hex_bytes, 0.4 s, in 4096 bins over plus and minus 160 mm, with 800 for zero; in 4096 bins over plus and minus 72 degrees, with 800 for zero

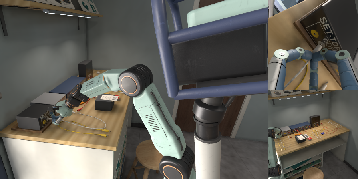R -412 527 749, -68 73 9, -26 -35 90, 0, tips 0 -10 133, 4 2 130, -8 6 134. Base. Camera 569, 3 39 92, 100 -7 0

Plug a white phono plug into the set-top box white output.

87683A87B7F67E8813FD88008007F37F37F37F38008007F3800800800
